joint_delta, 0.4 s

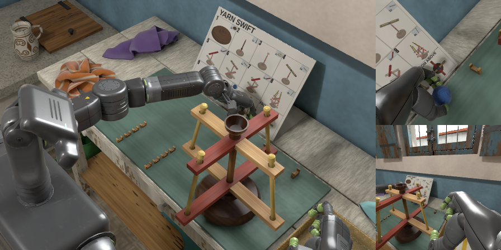R joints 65 108 -49 107 154 -51 -13, 385 -387 324, 13 70 -71, 94 14 31, 33, tips 15 13 110, 15 80 110, 7 43 74, -10 40 66, -21 39 60. L joints 87 6 -82 33 77 -49 9, 730 55 52, -2 -6 -100, -94 33 0, 41, tips 15 -18 124, 24 -73 125, 6 -73 125, -9 -40 59, -21 -40 53. Torso joints 238. Base. Camera -108 -576 1119, 48 50 -72, 73 -69 0

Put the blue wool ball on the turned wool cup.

R500500500500500500500501t499499500i501500500m500501499r500500499l500500500 L559535519578492424539485t501488498i499506499m500506498r499498497l500499499 B500500500
